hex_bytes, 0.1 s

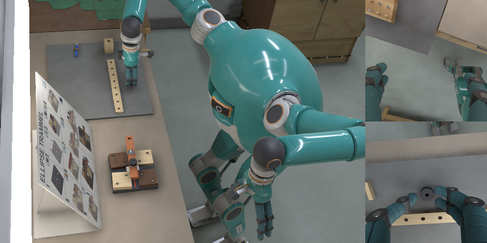R -75 1303 1418, 0 100 1, 18 0 -98, 29, tips 0 -24 146, 12 22 147, -12 22 147. L 274 1101 729, 0 100 0, -46 0 89, 126, tips 0 75 145, 12 -74 147, -12 -74 147. Base. Camera 1339, 7 73 68, 100 -9 0

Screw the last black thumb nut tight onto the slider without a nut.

80680882D800800800C51800800800800800800800800800800800800800800800000800800800800800800800800800800800800
